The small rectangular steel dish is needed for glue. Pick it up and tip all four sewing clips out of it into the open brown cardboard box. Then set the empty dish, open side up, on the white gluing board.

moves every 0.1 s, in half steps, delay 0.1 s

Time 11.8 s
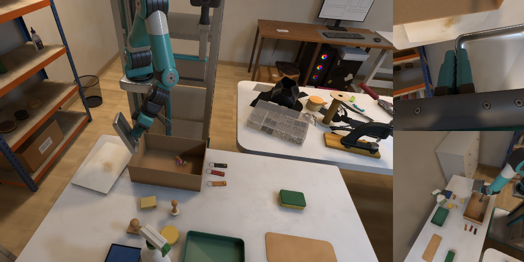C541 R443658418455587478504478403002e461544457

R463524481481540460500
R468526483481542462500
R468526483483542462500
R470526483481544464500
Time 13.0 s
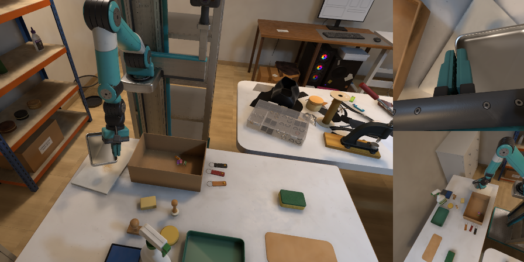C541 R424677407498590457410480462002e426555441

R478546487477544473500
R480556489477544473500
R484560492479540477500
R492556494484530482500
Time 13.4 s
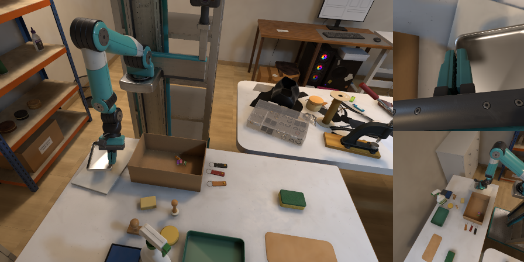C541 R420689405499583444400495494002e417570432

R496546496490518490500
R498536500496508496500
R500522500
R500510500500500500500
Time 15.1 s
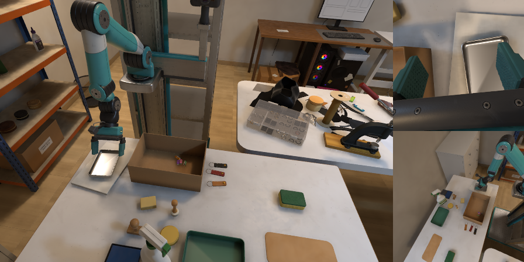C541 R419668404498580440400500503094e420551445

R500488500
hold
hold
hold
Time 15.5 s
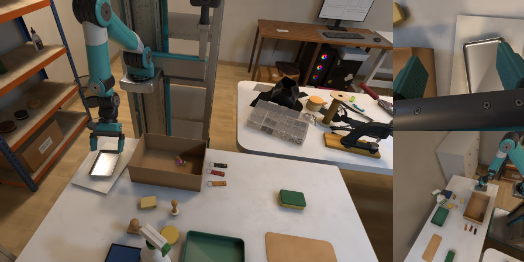C541 R419667404498580440400500503094e420550447

hold
hold
hold
hold
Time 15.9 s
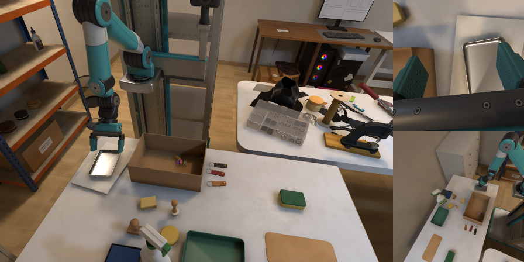C541 R419667404498580440400500503094e420550447

hold
hold
hold
hold
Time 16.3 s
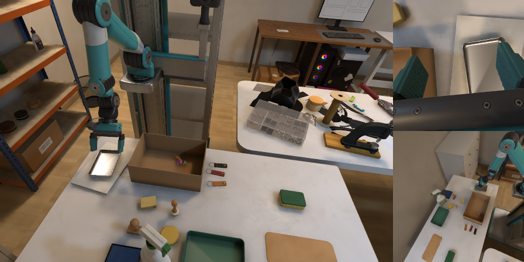C541 R419667404498580440400500503094e420550447

done
